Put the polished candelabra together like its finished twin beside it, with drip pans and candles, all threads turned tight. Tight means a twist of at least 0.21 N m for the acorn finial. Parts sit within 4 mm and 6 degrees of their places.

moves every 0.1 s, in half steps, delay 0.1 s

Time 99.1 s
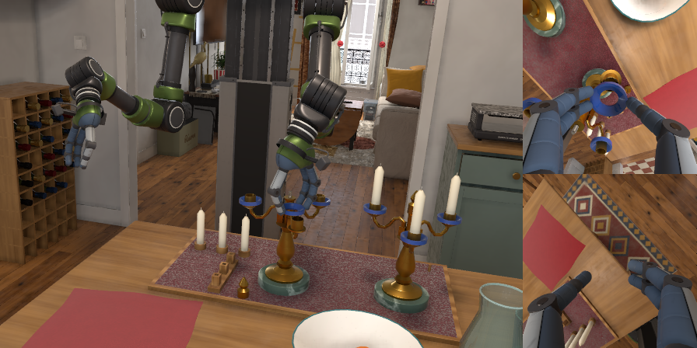C518 R388600560488594468437518575051t500465645i512533646m488533646e423588655 L519602508503600508424507436045t500531645i512469646m488468647e536571594

L513516478
L507516489
L503516495
L502516496
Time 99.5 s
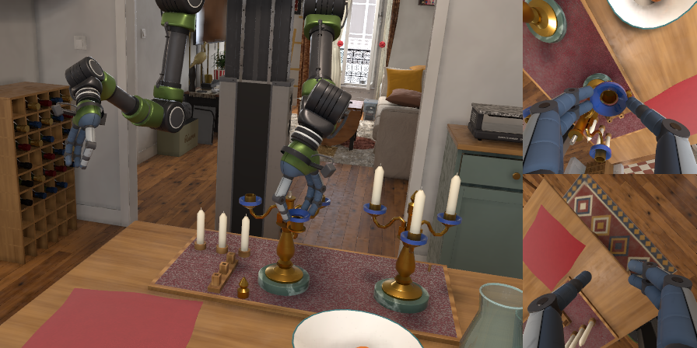C518 R388600560488594468437518575051t500465645i512533646m488533646e423588655 L521604506504600509424509436045t500531645i512469646m488468647e537570593

hold
L499510496
hold
hold
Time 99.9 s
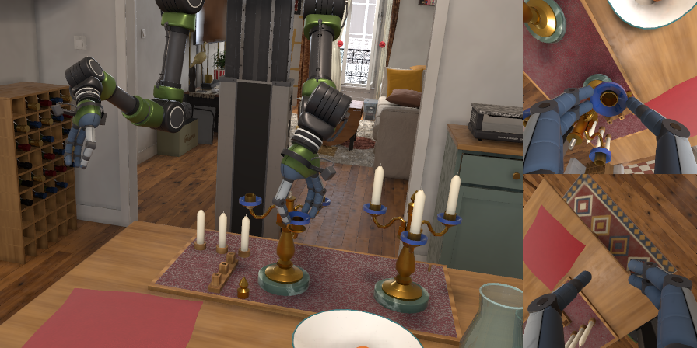C518 R388600560488594468437517575051t500465645i512533646m488533646e423588655 L521606506504600509424508436045t500531645i512469646m488468647e537570593

hold
L500518497
L500530497
L500530497
hold
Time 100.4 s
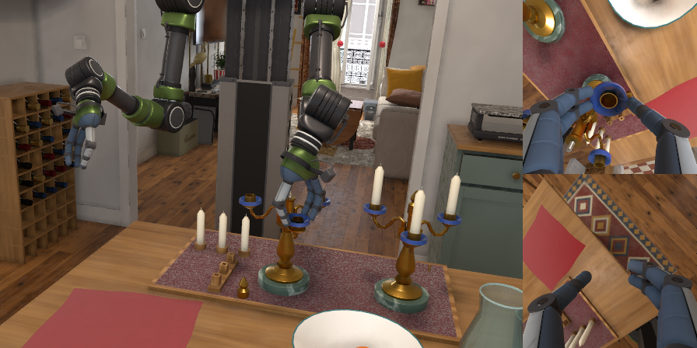C518 R388600560488594468437518575051t500465645i512533646m488533646e423588655 L521608506504600509424509436045t500531645i512469646m488468647e537571594

hold
hold
hold
Lt500492499i500507499m500508499
Lt500497500i500502500m500503500
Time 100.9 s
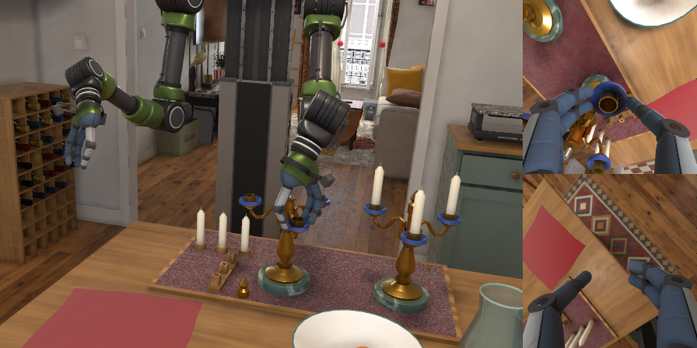C518 R388600560488594468437518575051t500465645i512533646m488533646e423588655 L521609506504600509424508436045t500531645i512469646m488468647e537571594

Lt500501500i500499500m500499500
L499500496t500502500i500498500m500498500
L497480497502502499500t500503500i500497500m500497500
L489456499502504499500t500504500i500496500m500496500
